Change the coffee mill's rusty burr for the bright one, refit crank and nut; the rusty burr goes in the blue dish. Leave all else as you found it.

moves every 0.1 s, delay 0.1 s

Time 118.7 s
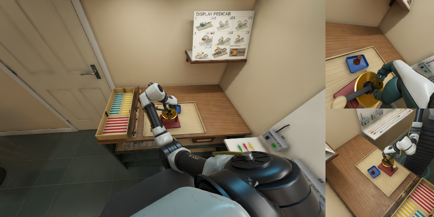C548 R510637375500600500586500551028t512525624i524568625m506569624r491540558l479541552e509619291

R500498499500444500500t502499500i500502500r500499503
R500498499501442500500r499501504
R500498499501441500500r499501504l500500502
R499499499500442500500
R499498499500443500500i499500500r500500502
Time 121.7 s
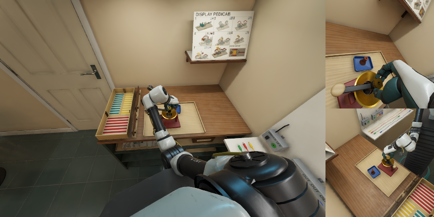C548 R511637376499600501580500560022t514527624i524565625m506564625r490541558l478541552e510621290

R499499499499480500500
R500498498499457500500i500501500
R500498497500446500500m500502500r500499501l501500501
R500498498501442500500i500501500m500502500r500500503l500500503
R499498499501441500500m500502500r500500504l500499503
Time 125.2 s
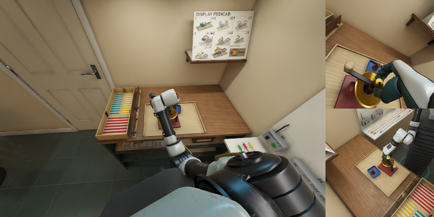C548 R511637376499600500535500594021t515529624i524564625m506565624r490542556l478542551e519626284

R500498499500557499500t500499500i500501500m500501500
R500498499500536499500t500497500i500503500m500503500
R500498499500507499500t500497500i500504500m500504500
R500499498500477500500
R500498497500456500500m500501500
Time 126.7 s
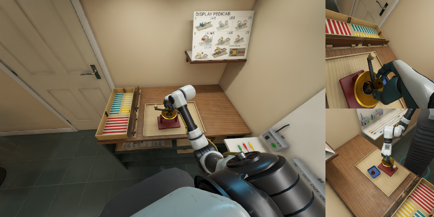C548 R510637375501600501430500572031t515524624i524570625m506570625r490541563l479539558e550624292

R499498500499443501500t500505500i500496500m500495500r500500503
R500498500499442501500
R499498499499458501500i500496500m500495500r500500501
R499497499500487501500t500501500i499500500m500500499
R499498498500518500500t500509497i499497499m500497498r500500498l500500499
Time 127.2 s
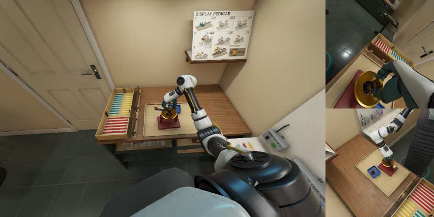C548 R510637375500600500401500488024t515527625i524566625m506566625r490541566l479539559e551612308

R500498498500541500500t501518495i499494498m500494497r500500497l501500497
R500499498500554500500t502521493i499491497m500492497r500500497
R499498498501558500500i499492498r500500497l501501497
R498498499501558500500i499491498m500491497r500500497l501500498
R498498499501557500500r500500497l500500498
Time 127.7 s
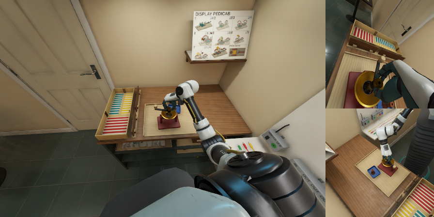C548 R510637375500600500417500556021t514529624i524566625m506565624r490540562l479540556e552622294

R498498499500557500500t504519494r500500497l500500498
R498498499500557500500m499491497l500500498
R498498499500557500500r500501497l500501498
R499498499500557499500
R499498500500558499500
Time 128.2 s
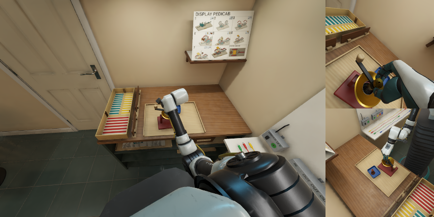C548 R510637375499600500489500599021t514529624i524565625m506564624r490540559l479540553e531628285

R499498500500559499500t504519494r499501498l500501499
R499498500500559499500t502512497i499495499m500495499r500501499
R499498500500559499500t500502500i500499500m500499500r500500501l500499500
R499498500500551499500t500498500i500502500m500502500l500499501
R499498499500530499500t500497500i500504500m500504500r500499501
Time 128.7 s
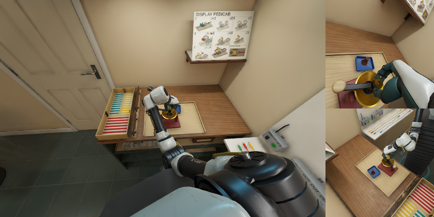C548 R511637376499600500577501564022t514528624i524565625m506564625r490542557l478541552e511622289

hold
Ri500502500
hold
hold
Rt501499500m500501500r500500502l501500502
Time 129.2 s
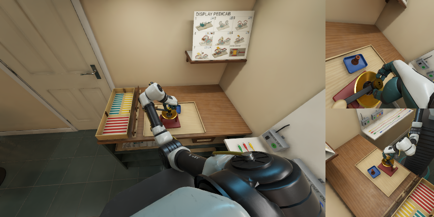C548 R511637375500600501591500542028t514525624i524569625m506568625r490541558l478540553e508618293

R499498500500497500500i500501500r500500504l500500502
R499498500500490500500m500501500l501499505
R500498499500478500500t500499500l500499504
R500498498500462500500m500501500r500500502l500499504
R500498498500449500500r500500502l500500502
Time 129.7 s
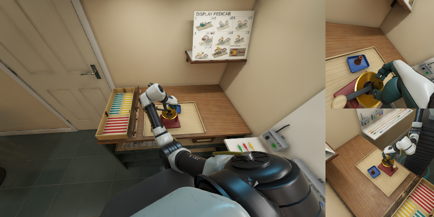C548 R511637376500600500584500554030t515524624i524570625m506569625r490541562l479539557e509620291

R500498498501443500500
R500498499501442500500r500500502
R500499499501442500500
R499498500500442500500r500500502
R499498499500443500500
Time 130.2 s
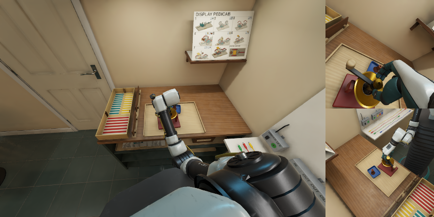C548 R511637376500600500507500600031t515524624i524570625m506570625r490541565l478539559e526628284

R499498499500443500500
R499499498500444500500
R499498499499445501500
R500498499499444501500
R500498500499443501500t500504500i500496500m500496500
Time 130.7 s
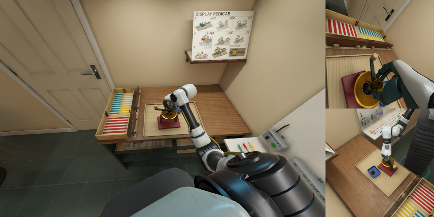C548 R510637376501600500417500555031t515524624i524570625m506570625r490541566l479539559e555620297

R500498500500442500500
R499498499500449500500t500504500i500496500
R499498499500474501500t499500500i500501500m500501500
R499498499499506501500t500508498i499497499m500498499r500500499l500500499
R501498498500534500500t501516495i499493498m500494498r500500497l500500497
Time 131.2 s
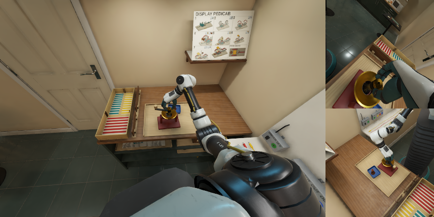C548 R510637375500600501401500486026t515526624i524566625m506566625r490541566l479539559e551612308

R500498498500549500500t502521494i499491498m500491497l501500497
R499498498500556500500r500500497
R498498498500559500500i498489497m500492497r499500497l501501498
R498498499501558500500l500501498
R498498499501557500500t505519494r500500497l500500498
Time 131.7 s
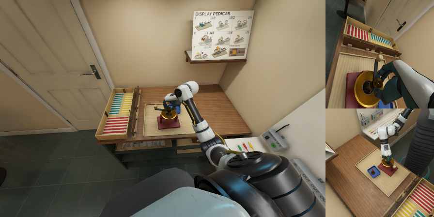C548 R510637375500600500418500558021t513529624i524566625m506564624r490541562l479540556e553621295

R498498499500556500500l500500498
R498498499500557500500m500493498r500501497l500501498
R498498500500557499500
R498498500500558499500
R498498500500559499500t505520494r500501498l500501498
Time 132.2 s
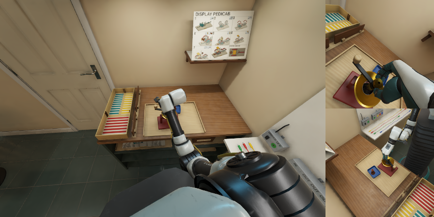C548 R510637376499600500500500600021t514529624i524565625m506564624r490541558l478541552e528628284

R498498500500559499500t504516496i499492498m500494498l500501499
R498498500500559499500t502506498i500497499m500498499r500500499l501500500
R498498500500556499500t500499500i500501500m500501500r500499501l500499501
R498498500500532499500t500497500i500503500m500503500
R499498500500501499500t501497500i500504500m500503500r500500501
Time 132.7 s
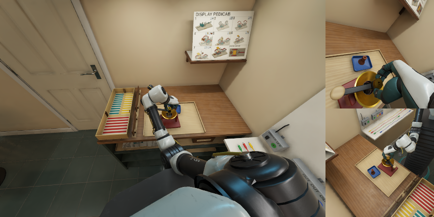C548 R511637376499600500583501555023t513527624i524566625m506565624r490542557l479541552e510620291

R500498499500472499500i500502500
R500498498500454500500m500501500
R500498497500445500500m500501500r500500501l501500501
R500498498501442500500i500501500m500501500r500500502
R500498499501442500500t501499500m500502500r500499504l500500502
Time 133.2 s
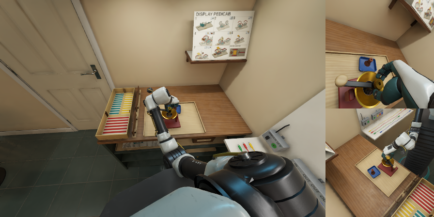C548 R511637376500600499552501585029t514525624i524569625m506568624r490541558l478541552e515625285

R499498500500442500500m500502501r500499504l501497503
R499498500500443500500r500499504l500498505
R499498499500444500500r500500504
R499498498500444500500r500500502l500501503
R499498498500444501500r500500502l501500502
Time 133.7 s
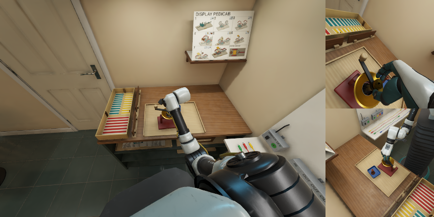C548 R510637376501600500458500591031t514524624i524570625m506570625r490540564l478539557e541627288

R500498499499444501500
R500499500499443500500t500501501i500499501m500497500l500500501
R500498500499442500500t500503501i500496501m500495500
R500498500499443501500t501504500i500495500m500495500
R499497499499458501500t500505500i500495500m500496500
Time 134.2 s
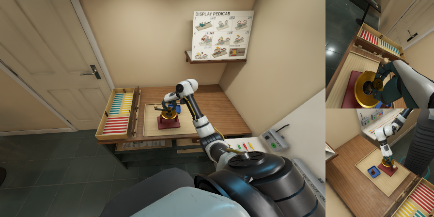C548 R510637375501600501402501517029t515524625i524569626m506568625r490540566l479539560e554616303

R499497499500479501500t501507499i499496499m500497499l500500499
Rt501515496i499492498m500494497r500500497l501500497
Rt502522493i498490497m500492496
R500498498500500500500r500500497l501501497
R499498499500502500500t501521494i498489497m500491497r500500497l501500497
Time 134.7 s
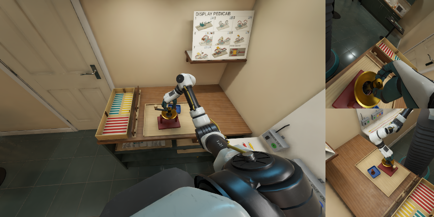C548 R510637375500600500402500480021t515528624i524565626m506564625r490540564l479539557e550611310

R499498499500510500500l500500498
R499498499500521499500t501520494i499489497r500500497l500500498
R500498498500538499500t501518494i499491497m499493497r500500497l500500498
R499499499500550500500t501513496i499493498m499494498l500501498
R499499499501557500500t501510498i499495499m500496499r499501498l500501498
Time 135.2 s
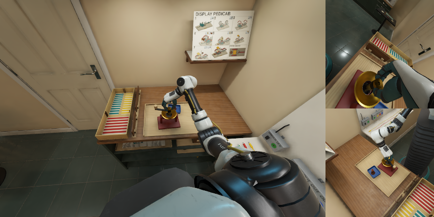C548 R510637375500600500400501506021t514528624i524564626m507564625r491540559l479540554e554614305

R499498499501558500500t502509498m500496499
R499498499500558500500t502510498r500501499l500501499
R499499499500556500500t502509498m500497499r500501499l500501499
R499499499500556500500t501507499i499496499r500502499
R499499499500556499500t501505499i499497499m500498499r500501500l500500501
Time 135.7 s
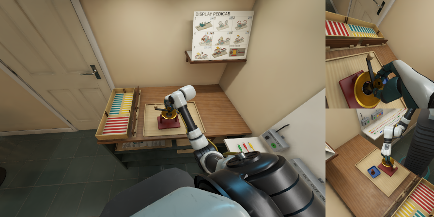C548 R510637376499600500449500586022t515527625i524564626m506564625r490541557l478541552e545626289

R499499499500557499500i499498499m500499499r500500502l500499502
R498499499499557499500t501504499m500499500r500499503l501499503
R498499499499558499500t502506498r500499503l501499503
R499499499499558499500t501506499l500500501
R499499499499558499500t501502500i500499500r500500499l500500499
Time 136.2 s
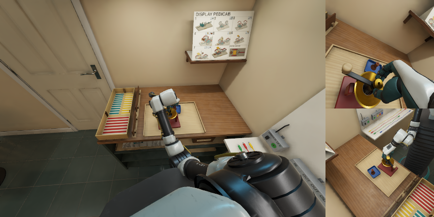C548 R511637376499600500541500591023t514527625i524565626m506565626r490541560l479540554e518626284

R499499499499554499500t500499500i500501500m500501499
R499498499500528499500t500497500i500503500m500503499l500500499
R499498499500498500500t501496500i500505500m500505500
R499499498499469500500m500504500
R500499498499452500500i500503500r500500501l500500501
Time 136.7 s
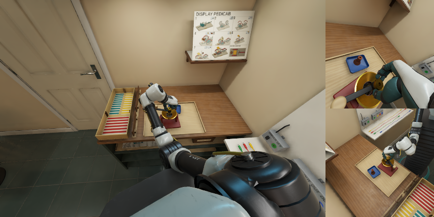C548 R511637375500600501586500551029t514524625i524568626m506568625r490541559l478540553e509620291

R500499498500443500500t501500500r500500504l500500502
R500498499501441500500t500501500r500499504
R499498499501442500500r500499504l500500502
R499498499501442500500r500499503
R499498499500443500500i500499500l500500502
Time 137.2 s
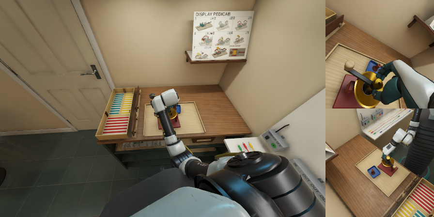C548 R511637376500600500513500599032t515523625i524571626m506570625r490540563l478540555e524627284

R499498499500444500500r500500502
R499498499499445500500l501499503
R499498499499444501500
R499498499499444501500
R500499499499443501500t500505500i500496500m500497501
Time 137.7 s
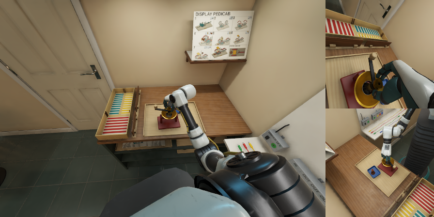C548 R510637376501600500426501568032t515523625i524570626m506570625r490540566l479539559e551623293

R500498499499443501500t500506500i500494500m500496501
R500498500499444501500t500506500m500495500
R499497500t500505499i500497499m500498499
R499497499500496500500t501513497i499493498m500495498r500501498l500500498
R500498498500526500500t501518494i499492497m499494497r500500497
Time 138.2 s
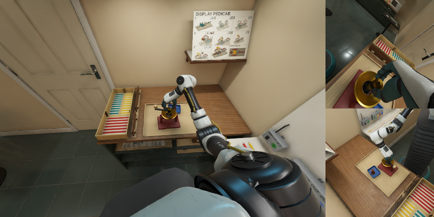C548 R510637375500600500401500486024t515527625i524566626m506566625r490540566l479539559e551612308

R500498498500545500500t501515495m500495498l501500497
R499498498500556500500t502514496r500500497
R498498498501559500500t503516496i498491498m500494498r500500497l501501498
R498498499501558500500t504518494i498490497m499493497l500500498
R498497499501557500500t504520493i498489497m499492497r500500497l500500498
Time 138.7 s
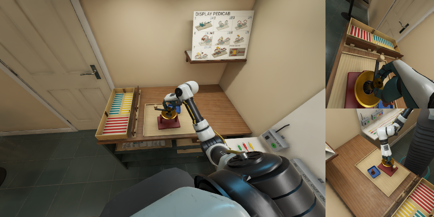C548 R510638375500600500415500553021t513529624i524565625m507565625r491540562l479540556e554621296

R498497499500556500500t505521493l500500498
R498498500500556500500r499500497l500501498
R498498500500556499500r499501498l500501498
R498497500500557499500
R498498500500558499500
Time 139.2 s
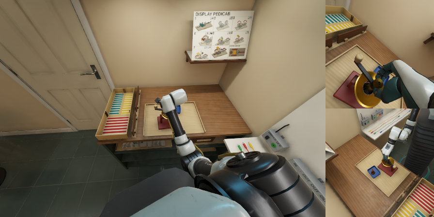C548 R510638376499600500495500600021t514529624i524565625m506564624r490540558l479540553e529628284

R498498500500558499500t504520494i498490497r500501499l500501499
R498497500500559499500t502510498i499495499m500497499
R499497500499559499500t500499500i500501500m500501500r500499500l500500501
R499497500500545499500t500498500i500502500m500502500r500499501l500499501
R499497500500524499500t501496500i500505500m500504500
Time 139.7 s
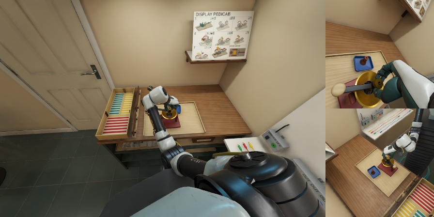C548 R511638376499600501580501559023t513527624i524565625m506565625r490541557l478541552e510621290

Ri500504500
hold
Rr500500502l501500502
Rl500500503
Rt501500500m500501501r500501505l500499503
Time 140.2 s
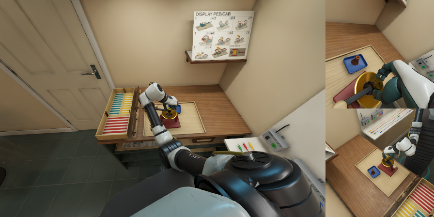C548 R511637376500600501591500541030t514524624i524570625m506569625r490540558l478540553e508618293

R499499498500495500500r500500504l500500502
R499499498500487500500r500499503l500500502
R499499498500472500500r500500502l501500502
R499498498500456500500m501500500r500500502
R500498498500446500500r500500502l500500502
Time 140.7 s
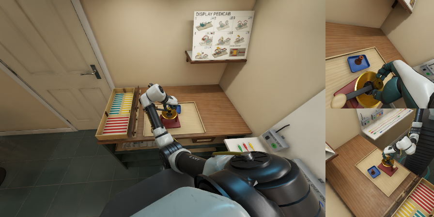C548 R510637375500600500582500557031t515524624i524570625m506570626r490540564l478540557e510620290

R500498498500443500500r500500502l500500502
R500498499501443499500
R500498499501442500500l501499501
R499498499500443500500
R499498499500443500500
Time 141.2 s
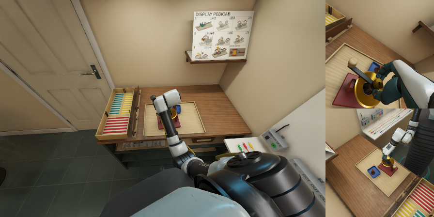C548 R510637376500600500502500600031t515524624i524570625m507570625r490540566l478540559e527628284

R499499499500444500500
R500499498500444500500
R500498499499444500500
R500498499499443501500
R499498500499443501500t500505500i500495500m500495500
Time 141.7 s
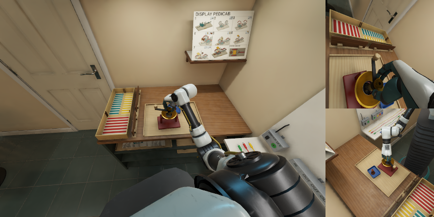C548 R510638375501600501419501558031t515524624i524570625m507570625r490540566l479539560e553622294

R500498500499442501500
R499498500499456501500t500505500i500495500m500495500
R499497499500483501500t500504499i499499500m500499499
R499498498500515500500t501512496i499496498m499496497r500500497l500500498
R500498498500539499500t501521493i499493497m499493496
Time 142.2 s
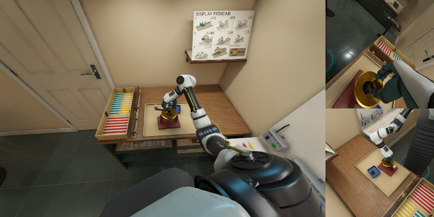C548 R510637375500600500401500486024t515526625i524565626m507565625r490540566l479539560e551612308

R500498498500552500500t502521493i499492497m499492497r500500497l501500497
R499498498500558500500t503520494i499491498r500500497l501501497
R498498498500559500500t504519494m500491497r500500497
R498498499500558500500r500500497l500500498
R498498499501557500500t505519494r500500497l500500498
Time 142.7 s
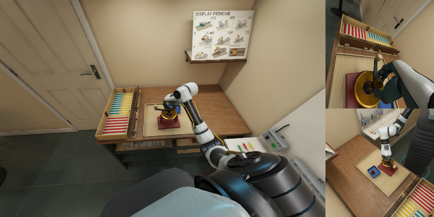C548 R510638375500600500422500563021t513529624i524565625m506565624r490540562l479540555e552622294

R498498499501556500500
R498498499500557500500t505520494r500501497l500501498
R498498499500558499500
R498498499500559499500
R498498499500559499500t505520494i498491497r499501499l500501499
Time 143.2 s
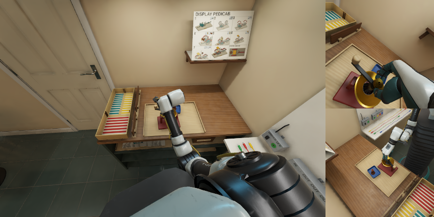C548 R510638376499600500506500600021t514528624i524565625m506564624r490540558l479540553e526628284

R498498499500559499500t503513497i499494498m500494498r500501499
R498498499500559499500t501503500i500498500m500499500r501500500l500499500
R499498500500550499500t500498500i500501500m500501500r500499501l500499501
R499498499500523500500t500497500i500504500m500503500
R499498499500492500500t501497500m500503500
